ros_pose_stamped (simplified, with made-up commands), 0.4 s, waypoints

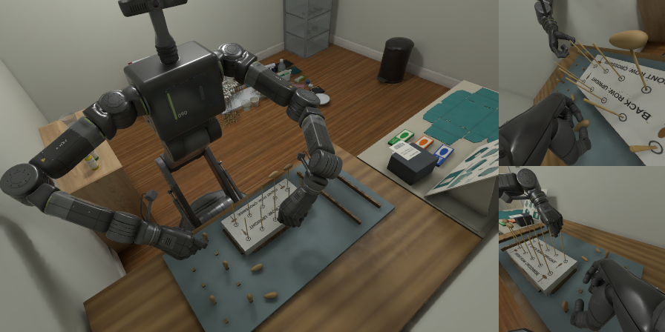R 429 -226 101, -19 54 -82, 94 34 0, 19, tips 16 23 106, 17 70 107, 6 44 74, -10 40 66, -21 39 59. L 569 39 84, 15 -3 -99, 21 98 0, 3, tips 18 -33 106, 19 -59 108, 6 -44 66, -10 -40 58, -21 -39 53. Base. Camera 929 -308 878, -59 35 -72, 60 80 -10
right_pose: {position: {x: 0.4286, y: -0.2262, z: 0.1013}, orientation: {x: -0.548, y: -0.781, z: -0.174, w: 0.245}}
right_gripper: {position: 0.0188}
right_thumb: {thumb_x: 0.0165, thumb_y: 0.0231, thumb_z: 0.1061}
right_index: {index_x: 0.0170, index_y: 0.0701, index_z: 0.1074}
right_middle: {middle_x: 0.0062, middle_y: 0.0436, middle_z: 0.0744}
right_ring: {ring_x: -0.0101, ring_y: 0.0400, ring_z: 0.0657}
right_little: {little_x: -0.0212, little_y: 0.0395, little_z: 0.0593}
left_pose: {position: {x: 0.5695, y: 0.0391, z: 0.0838}, orientation: {x: 0.108, y: 0.991, z: -0.007, w: 0.078}}
left_gripper: {position: 0.0029}
left_thumb: {thumb_x: 0.0182, thumb_y: -0.0333, thumb_z: 0.1062}
left_index: {index_x: 0.0186, index_y: -0.0586, index_z: 0.1085}
left_middle: {middle_x: 0.0064, middle_y: -0.0439, middle_z: 0.0661}
left_ring: {ring_x: -0.0095, ring_y: -0.0400, ring_z: 0.0584}
left_little: {little_x: -0.0211, little_y: -0.0393, little_z: 0.0527}
base: {forward: 0.0000, left: 0.0000, turn_left: 0.000}

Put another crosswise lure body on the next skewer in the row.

right_pose: {position: {x: 0.4287, y: -0.2266, z: 0.1010}, orientation: {x: -0.548, y: -0.781, z: -0.174, w: 0.244}}
right_gripper: {position: 0.0195}
right_thumb: {thumb_x: 0.0165, thumb_y: 0.0226, thumb_z: 0.1059}
right_index: {index_x: 0.0162, index_y: 0.0702, index_z: 0.1074}
right_middle: {middle_x: 0.0062, middle_y: 0.0436, middle_z: 0.0743}
right_ring: {ring_x: -0.0101, ring_y: 0.0401, ring_z: 0.0655}
right_little: {little_x: -0.0209, little_y: 0.0395, little_z: 0.0593}
left_pose: {position: {x: 0.5567, y: 0.0365, z: 0.1453}, orientation: {x: -0.050, y: 0.996, z: 0.003, w: 0.076}}
left_gripper: {position: 0.0002}
left_thumb: {thumb_x: 0.0182, thumb_y: -0.0393, thumb_z: 0.1038}
left_index: {index_x: 0.0197, index_y: -0.0518, index_z: 0.1050}
left_middle: {middle_x: 0.0064, middle_y: -0.0449, middle_z: 0.0624}
left_ring: {ring_x: -0.0105, ring_y: -0.0417, ring_z: 0.0564}
left_little: {little_x: -0.0213, little_y: -0.0410, little_z: 0.0509}
